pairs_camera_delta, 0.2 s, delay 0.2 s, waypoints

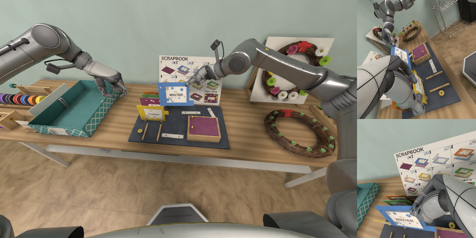R 45 -165 561, -79 47 39, 12 -51 85, 0, tips 17 44 134, 18 57 135, 7 48 68, -11 47 60. L -266 -95 520, 0 67 74, -100 6 -5, 14, tips 16 -29 122, 18 -73 124, 6 -47 80, -11 -44 71. Base. Head -3 48. Camera 569, 0 -67 -75

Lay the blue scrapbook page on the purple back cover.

R: position x=+60 y=+34 z=+23 rotation rx=-28.3 ry=+0.9 rz=+1.6 grip=+1 thumb thumb_x=+2 thumb_y=+19 thumb_z=-8 index index_x=+4 index_y=-18 index_z=-8 middle middle_x=+0 middle_y=-1 middle_z=+1 ring ring_x=+0 ring_y=+0 ring_z=+0 | L: position x=+0 y=+0 z=+0 rotation rx=-0.1 ry=-0.7 rz=-0.5 grip=+1 thumb thumb_x=+0 thumb_y=+0 thumb_z=+0 index index_x=+0 index_y=+0 index_z=+0 middle middle_x=+0 middle_y=+0 middle_z=+0 ring ring_x=+0 ring_y=+0 ring_z=+0 | base forward=+0 left=+0 turn_left=+0.0 | head pan=+0.2 tilt=-0.1
